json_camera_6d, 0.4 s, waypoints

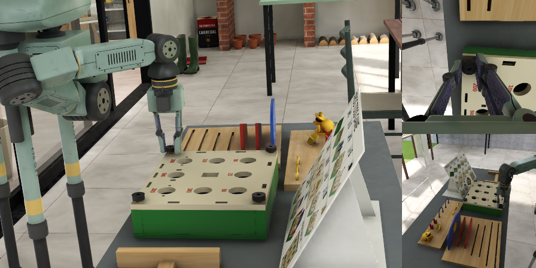R -77 27 1684, 7 95 29, 99 -3 -14, 24. Base. Camera 611, -7 -95 -29
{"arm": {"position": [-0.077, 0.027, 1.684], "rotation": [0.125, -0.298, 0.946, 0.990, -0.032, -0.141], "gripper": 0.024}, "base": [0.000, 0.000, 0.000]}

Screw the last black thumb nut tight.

{"arm": {"position": [-0.078, 0.028, 1.682], "rotation": [0.856, -0.211, 0.472, 0.511, 0.214, -0.832], "gripper": 0.000}, "base": [0.000, 0.000, 0.000]}
